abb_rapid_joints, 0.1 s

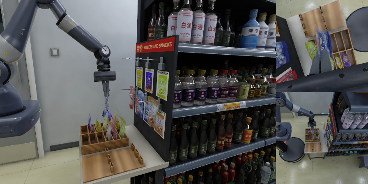R joints -9 35 91 -20 55 -69, 503 4 1012, 4 -28 -96, -100 0 -5, 2. Torso joints 583. Camera 370 -758 1203, 37 90 -22, 93 -37 3
MoveAbsJ [-8.6,35.3,91.4,-20.2,54.8,-69.2], vmax, fine, tool0;
g_MoveTo 1.9;
Set_torso [582.6];

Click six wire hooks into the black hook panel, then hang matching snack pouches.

MoveAbsJ [-6.6,39.3,84.8,-20.4,55.3,-71.4], vmax, fine, tool0;
g_MoveTo 0.0;
